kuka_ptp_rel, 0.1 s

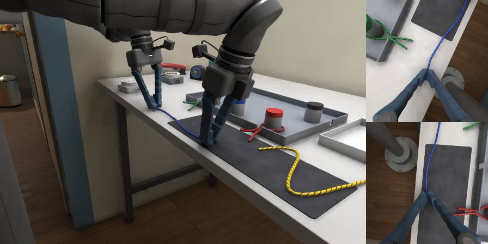R joints 69 -8 -57 27 100 -114 -81, 622 18 817, -22 14 -97, 51 86 1, 2. L joints 31 51 -49 125 83 -105 61, 440 213 814, 23 -13 -97, -49 -87 0, 1. Camera 657 -457 1042, -17 91 -38, 98 20 2

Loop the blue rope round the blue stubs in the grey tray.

R: PTP_REL {A1 -0.05, A2 0.16, A3 0.03, A4 0.40, A5 0.12, A6 -0.23, A7 0.31}
R: GRIP(0.0)
L: PTP_REL {A1 0.05, A2 0.01, A3 0.00, A4 0.04, A5 0.08, A6 -0.06, A7 0.06}
L: GRIP(0.3)
